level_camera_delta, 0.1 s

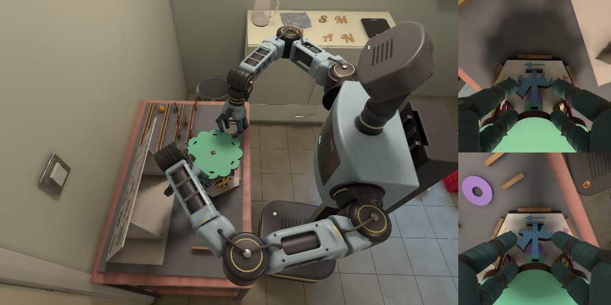R 5 774 589, -13 97 -20, 84 0 -54, 34, tips 18 -25 131, 19 25 131, -19 25 131, -19 -25 131. L -121 775 391, 13 97 22, -85 -1 53, 33, tips 19 25 131, 19 -24 131, -19 -25 131, -19 25 131. Base. Camera 936, 0 84 54, 100 0 0

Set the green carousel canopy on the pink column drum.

R497511494499500501499t500500500i500500500m500500500r500503500 L504511507501500500501t500500500i500500500m500502500r500499500
